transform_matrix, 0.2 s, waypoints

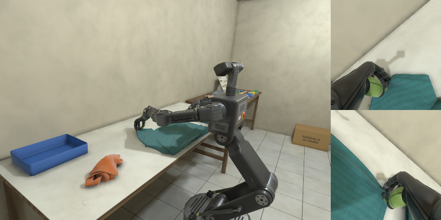R 527 -325 815, 3 0 -100, 100 1 3, 0, tips 17 44 121, 22 59 125, 4 59 124, -13 54 122, -27 56 109. L 682 139 815, 3 0 -100, -100 -2 -3, 0, tips 16 -47 121, 23 -59 125, 5 -56 124, -13 -53 122, -28 -56 109. Base. Camera -374 1332 1438, 54 -80 -27, -82 -57 5
right matrix: -0.013 0.999 0.031 0.527 1.000 0.013 0.000 -0.325 -0.001 0.031 -1.000 0.815; gripper: 0.000; thumb: 0.017 0.044 0.121; index: 0.022 0.059 0.125; middle: 0.004 0.059 0.124; ring: -0.013 0.054 0.122; little: -0.027 0.056 0.109
left matrix: 0.018 -0.999 0.033 0.682 -1.000 -0.018 -0.003 0.139 0.004 -0.033 -0.999 0.815; gripper: 0.000; thumb: 0.016 -0.047 0.121; index: 0.023 -0.059 0.125; middle: 0.005 -0.056 0.124; ring: -0.013 -0.053 0.122; little: -0.028 -0.056 0.109
base: 0.000 0.000 0.000

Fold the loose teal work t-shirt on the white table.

right matrix: -0.014 1.000 0.023 0.529 1.000 0.014 -0.002 -0.324 -0.002 0.023 -1.000 0.813; thumb: 0.019 0.067 0.109; index: 0.020 0.043 0.118; middle: 0.004 0.051 0.121; ring: -0.013 0.055 0.122
left matrix: 0.017 -0.999 0.027 0.682 -1.000 -0.017 -0.001 0.139 0.002 -0.027 -1.000 0.815; thumb: 0.019 -0.069 0.110; index: 0.020 -0.041 0.118; middle: 0.005 -0.049 0.121; little: -0.028 -0.055 0.109
